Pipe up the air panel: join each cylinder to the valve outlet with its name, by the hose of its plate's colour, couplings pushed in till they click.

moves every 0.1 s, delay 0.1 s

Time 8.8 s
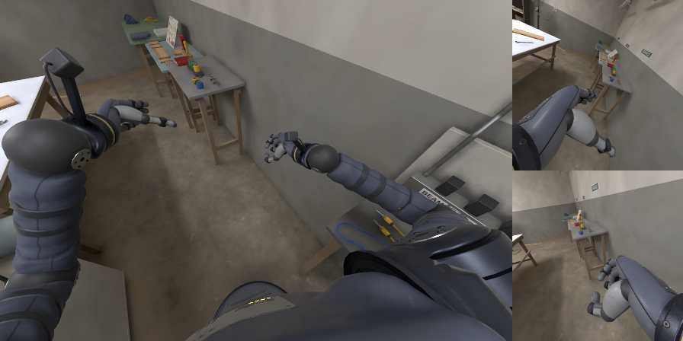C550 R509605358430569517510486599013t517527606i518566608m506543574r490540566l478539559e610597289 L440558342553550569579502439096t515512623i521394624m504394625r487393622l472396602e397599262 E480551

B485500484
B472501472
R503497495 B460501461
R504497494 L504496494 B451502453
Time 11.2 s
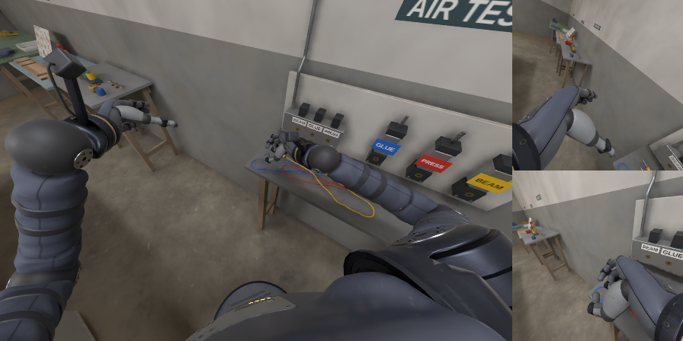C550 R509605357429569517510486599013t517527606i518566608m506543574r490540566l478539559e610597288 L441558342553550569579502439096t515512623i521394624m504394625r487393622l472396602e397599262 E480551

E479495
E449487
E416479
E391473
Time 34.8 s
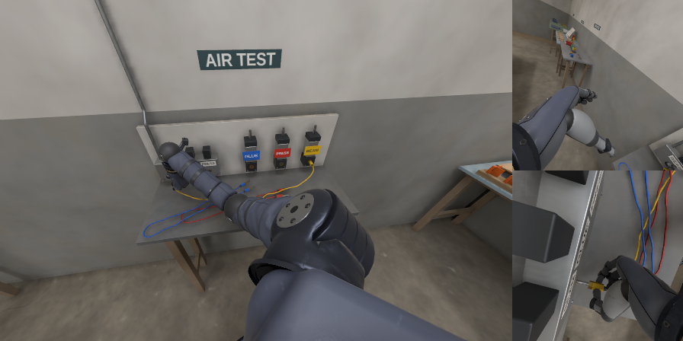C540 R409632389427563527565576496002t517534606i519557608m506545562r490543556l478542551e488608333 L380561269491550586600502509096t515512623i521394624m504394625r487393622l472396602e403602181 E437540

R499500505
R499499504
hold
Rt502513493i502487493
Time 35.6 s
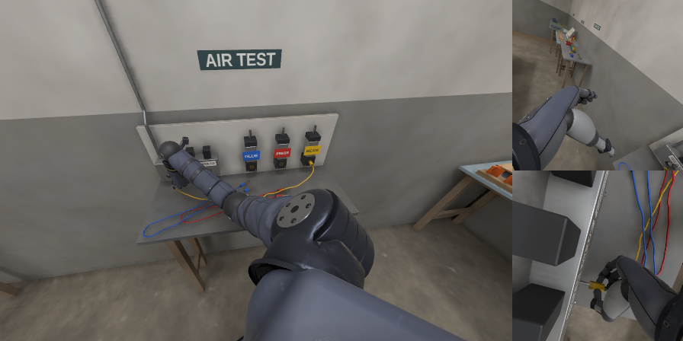C540 R409632391427563527565576496002t516534606i518557607m506545562r490543556l478542551e487607334 L380561269491550586600502509096t515512623i521394624m504394625r487393622l472396602e403602181 E437540

R498499505
R498499507
R499499509i505476483
R499498510
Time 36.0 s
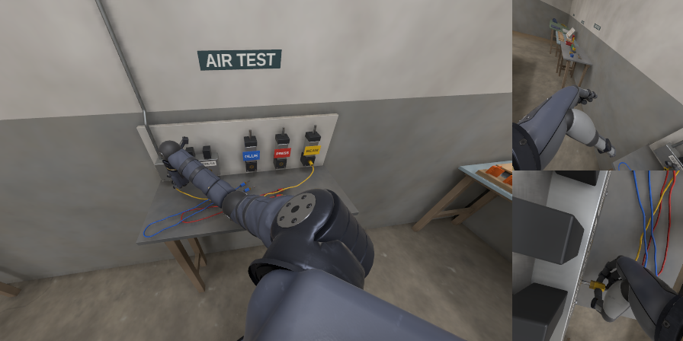C540 R408632393428563527565576496001t516535605i519557607m506545562r490543556l478542551e486605335 L380561269491549586600502509096t515512623i521394624m504394625r487393622l472396602e403602181 E437540

R498498509
R498498509
R498498510
R498498512
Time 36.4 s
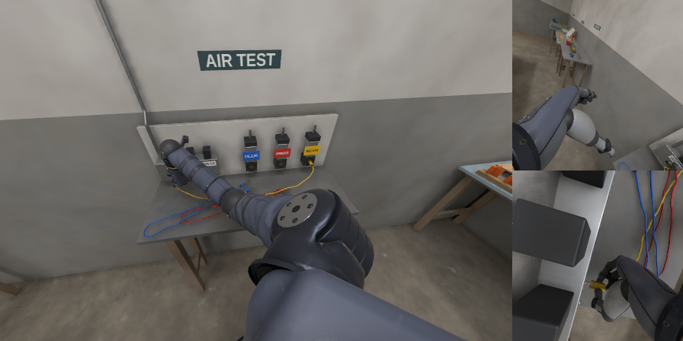C539 R407632394428564527565576496000t515536605i519558608m506545562r490543556l478542551e485604336 L380561269491549587600502509096t515512623i521394624m504394625r487393622l472396602e403602182 E437540

R498499514
R498499515
R498499516
R498499517
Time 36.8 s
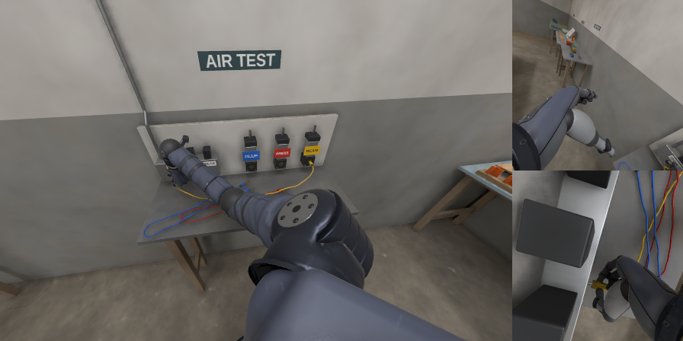C539 R407632396428564527565576495000t513537603i518558608m506545562r490543556l478542551e484603337 L380561269491549587600502509096t515512623i521394624m504394625r487393622l472396602e403603182 E437540

R498499519501501500500
R498499518
R499499512500500500500
hold
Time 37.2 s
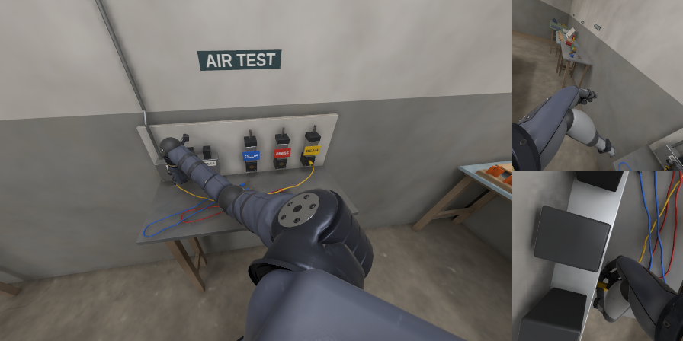C539 R407632398428564528565576495000t512538603i519558608m506545562r490543556l478542551e483601337 L380561269491549587600502509096t515512623i521394624m504394625r487393622l472396602e403603182 E437540

R499499512
hold
hold
R501499505t508519489i505477484m500500501r500499501l500500501
R502499500t506509498i502488493m500499505r500498504l501498502
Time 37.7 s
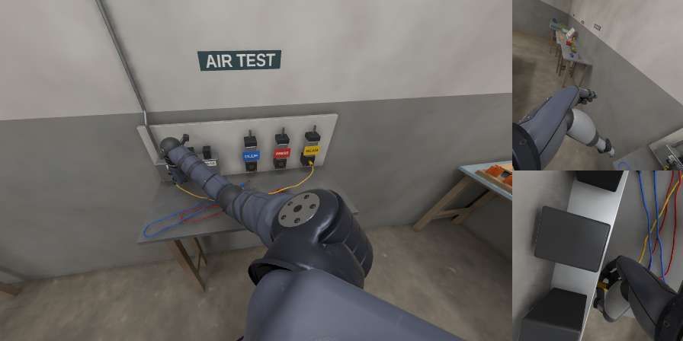C539 R407632398428564528565576495000t512538603i519558608m506545562r490543556l478542551e484602337 L380561269491549587600502509096t515512623i521394624m504394625r487393622l472396602e403603182 E437540

R503499499t505496502i500503498m500498508r500498507l500499504
R504499498t504491502i499508499m500500506r500498508l500498505
Rt504490502i499509499m500500503
Rt502492501m500500502r500499503l500500502
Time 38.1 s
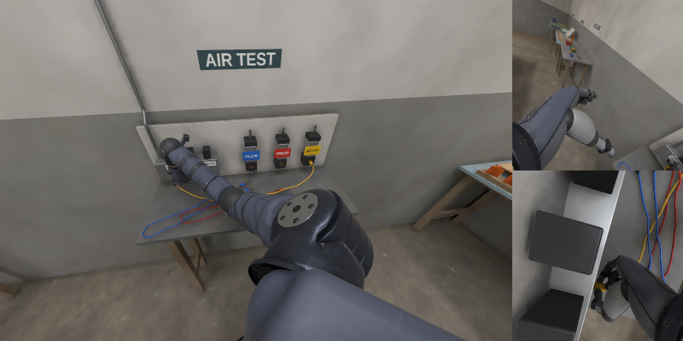C540 R408632396428563528565576495008t517530606i518563607m506544570r490540564l478540556e485603335 L380561269491550586600502509096t515512623i521394624m504394625r487393622l472396602e403602181 E437540

R499500499t501498500i500502500m500499505l501500502 L500500499
R498500499t500501500r500500501
R500499497l501500502
R508494490500499500500
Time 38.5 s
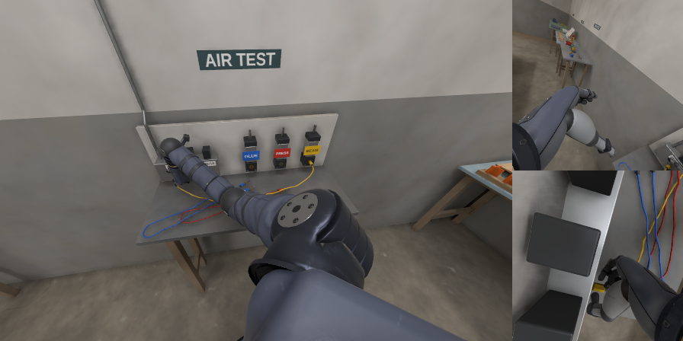C540 R408631396428564528565576495014t518526607i517567607m506543574r490540566l479539558e485604335 L380561269491550586600502509096t515512623i521394624m504394625r487393622l472396602e403602180 E437540

R516489482501497502500l500500501
R522487471504490505500 L501499500
R524487460507483508500
R523488453508478511500e550529487
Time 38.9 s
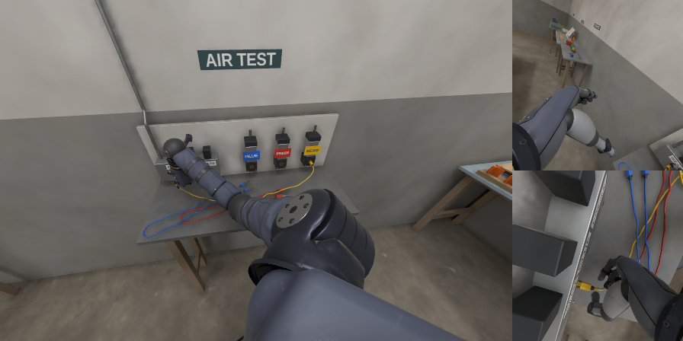C540 R415627385422559523561579505013t518527607i518567607m506543575r490540566l479539559e498614331 L380561269491550586600502509096t515512623i521394624m504394625r487393622l472396602e403602181 E437540

R520489451509476512500
R518489449509475512500
R517488448509475512500 L500501500
R517487448509475512500
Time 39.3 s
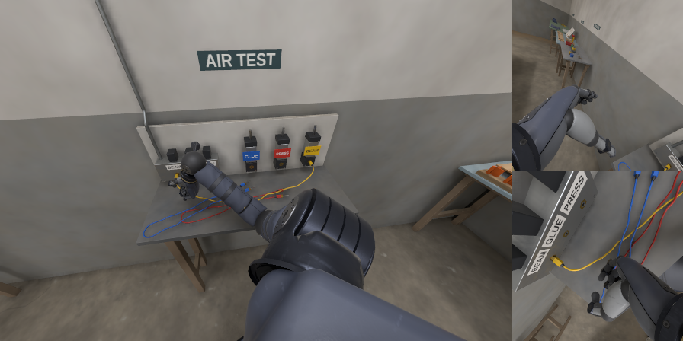C540 R423621362409542499539585535013t518527607i518567607m506543575r490540566l479539559e519624324 L380562269491550586600502509096t515512623i521394624m504394625r487393622l472396602e403603180 E437540

R517487449508476511500 L500500500
R515488456507479510500e536504488
R511491466506483509500
R506495480505487506500
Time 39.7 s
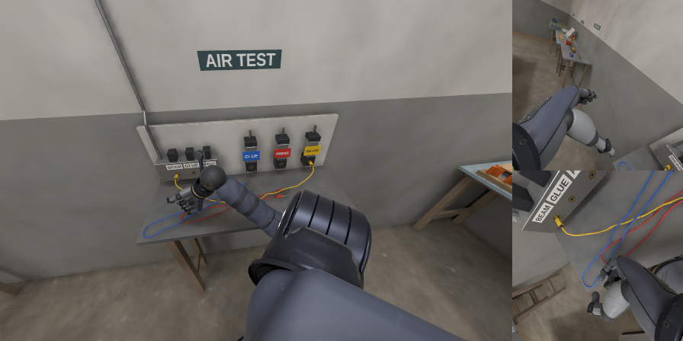C540 R430615341408529473510584554013t518527607i518567607m506543575r490540566l479539559e534627318 L380562269491550586600502509096t515512623i521394624m504394625r487393622l472396602e403603181 E437540

R502498493503491504500
hold
R500500500500499501500
R500500500
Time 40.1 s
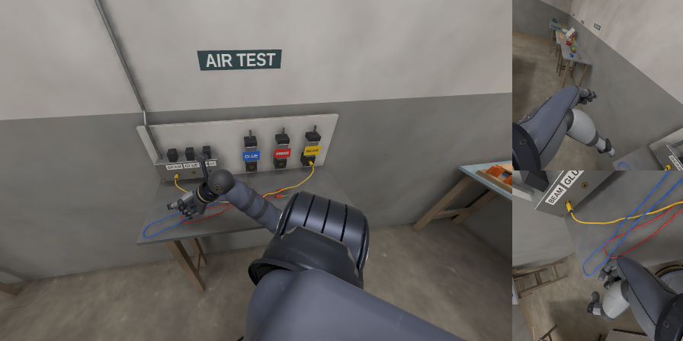C540 R431614337410526464500582558013t518527607i518567607m506543575r490540566l479539559e538626317 L380562269491550586600502509096t515512623i521394624m504394625r487393622l472396602e403603180 E437540

hold
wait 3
R499501500
hold
hold
